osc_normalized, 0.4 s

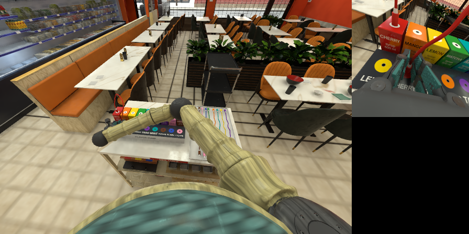R 792 257 1005, 86 -27 -44, -30 -95 0, 14. Base. Head -11 46. Camera 129 -16 1688, 68 -14 -72, -19 -98 0

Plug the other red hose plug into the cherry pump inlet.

[0.005, -0.001, 0.000, -0.001, -0.005, 0.000, 0.51, 0.000, 0.000, 0.000, 0.000, 0.000]
